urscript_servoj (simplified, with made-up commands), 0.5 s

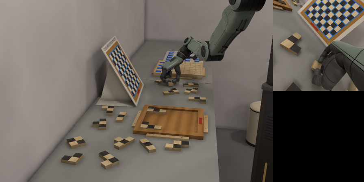R joints 40 41 50 39 -94 -94, 625 -290 16, 2 3 -100, 57 82 4, 11, tips 22 34 130, 24 76 131, 8 52 80, -14 49 72. Torso joints 716. Base. Camera -466 1293 660, 61 -71 -34, -76 -65 0
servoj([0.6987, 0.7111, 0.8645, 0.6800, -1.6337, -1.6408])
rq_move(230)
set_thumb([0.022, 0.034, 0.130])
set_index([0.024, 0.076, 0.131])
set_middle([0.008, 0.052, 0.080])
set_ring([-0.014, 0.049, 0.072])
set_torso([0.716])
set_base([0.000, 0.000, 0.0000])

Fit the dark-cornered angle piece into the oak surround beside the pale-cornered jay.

servoj([0.6986, 0.7058, 0.9235, 0.6834, -1.6753, -1.6064])
rq_move(255)
set_thumb([0.024, 0.050, 0.123])
set_index([0.026, 0.062, 0.124])
set_middle([0.008, 0.053, 0.076])
set_ring([-0.014, 0.051, 0.067])
set_base([0.000, 0.000, -0.0006])
